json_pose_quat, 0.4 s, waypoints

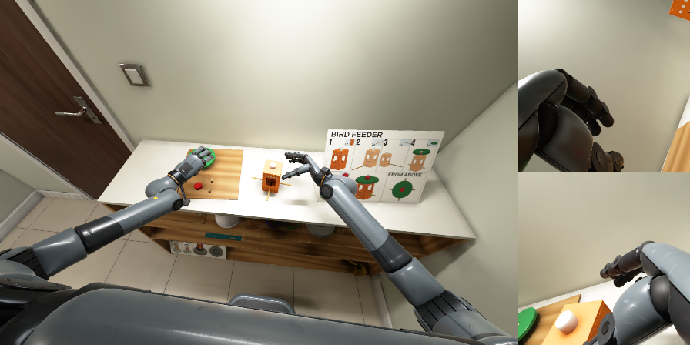R 606 -44 141, 10 92 -38, 99 -10 1, 96, tips 17 -9 123, 29 102 125, 6 103 124, -18 103 121. L 615 290 118, 84 -12 -53, -37 59 -71, 29, tips 17 -24 124, 26 -69 125, 6 -70 125, -15 -70 121. Head 7 52. Camera 125 10 693, 62 8 -78, 12 -99 0
{"right": {"position": [0.606, -0.044, 0.141], "rotation": [0.372, -0.614, -0.558, -0.416], "gripper": 0.096, "thumb": [0.017, -0.009, 0.123], "index": [0.029, 0.102, 0.125], "middle": [0.006, 0.103, 0.124], "ring": [-0.018, 0.103, 0.121]}, "left": {"position": [0.615, 0.290, 0.118], "rotation": [0.406, -0.368, 0.795, -0.261], "gripper": 0.029, "thumb": [0.017, -0.024, 0.124], "index": [0.026, -0.069, 0.125], "middle": [0.006, -0.070, 0.125], "ring": [-0.015, -0.070, 0.121]}, "head": [0.122, 0.900]}

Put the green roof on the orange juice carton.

{"right": {"index": [0.029, 0.103, 0.125], "ring": [-0.018, 0.103, 0.120]}, "left": {"position": [0.627, 0.339, 0.096], "rotation": [0.317, -0.575, 0.704, -0.271], "gripper": 0.030, "thumb": [0.017, -0.023, 0.124], "index": [0.026, -0.070, 0.125]}}
